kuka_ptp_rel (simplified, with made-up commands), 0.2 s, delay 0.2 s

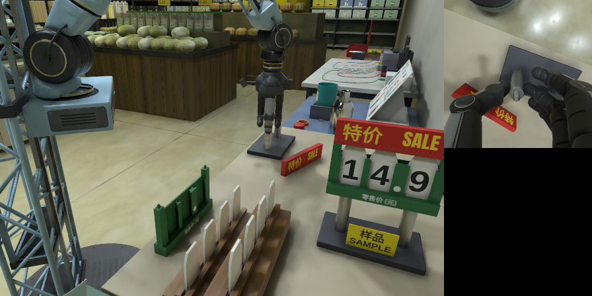R joints 17 34 16 113 -16 36 -55, 661 -43 107, -1 0 -100, 43 90 0, 20, tips 0 -25 177, 30 31 178, 0 18 179, -30 31 178. Torso joints 506. Camera 228 -975 466, 26 88 -40, 96 -28 0

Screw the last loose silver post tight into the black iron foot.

PTP_REL {A1 -4.47, A2 -0.30, A3 -5.71, A4 0.06, A5 5.67, A6 -0.37, A7 17.71}
GRIP(4.8)
SET_thumb({thumb_x 0.0, thumb_y 2.0, thumb_z -1.0})
SET_middle({middle_x 0.0, middle_y -0.4, middle_z -1.3})
